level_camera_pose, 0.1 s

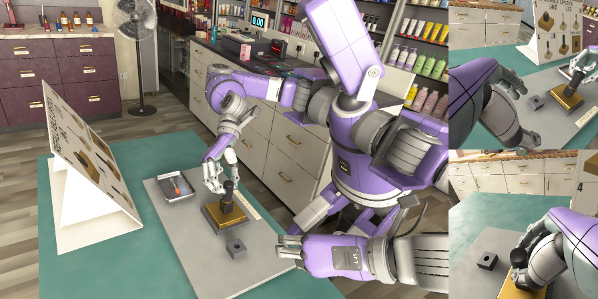R 42 453 567, 34 77 -54, -84 0 -54, 22, tips 15 27 124, 24 65 125, 5 64 125, -10 43 56. L 182 422 374, -10 70 70, 99 0 15, 62, tips 15 -8 124, 24 -86 125, 7 -86 125, -10 -40 66. Base. Camera 566, 4 52 85, 100 -8 0
R511613392534577446416500446022t500500500i500500500m500500500r500500500 L546605344490570570599500515062t500500500i500500500m500500500r500500500 B500500500

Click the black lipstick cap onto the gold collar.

R511613392534577446416500446025t500498500i500501500m500503500r500499501 L546605344490570570599500515070t500504500i500497500m500496500
